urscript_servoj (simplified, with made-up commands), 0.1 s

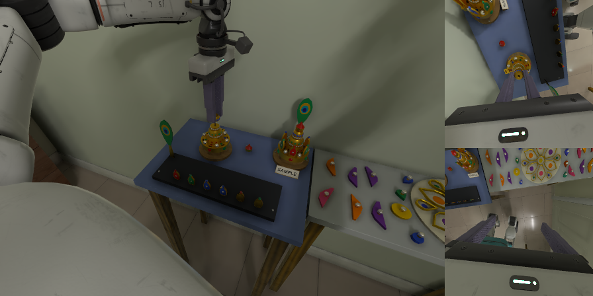R joints 155 25 -126 81 -35 102 -138, 404 -175 362, 0 0 -100, 0 -100 0, 128. L joints 124 54 -122 86 -70 88 123, 497 366 123, 0 -1 -100, -99 -13 0, 26. Torso joints 215. Base. Head 38 43. Camera 135 52 437, 58 46 -68, 62 -78 0
right: servoj([2.7120, 0.4431, -2.1962, 1.4059, -0.6164, 1.7779, -2.4121])
right: rq_move(0)
left: servoj([2.1604, 0.9376, -2.1374, 1.4927, -1.2241, 1.5284, 2.1519])
left: rq_move(203)
set_torso([0.215])
set_base([0.000, 0.000, 0.0000])
set_head([0.6707, 0.7457])

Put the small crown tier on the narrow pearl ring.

left: servoj([2.1490, 0.9428, -2.1404, 1.4985, -1.2315, 1.5139, 2.1530])
left: rq_move(213)
set_base([0.000, 0.000, 0.0001])
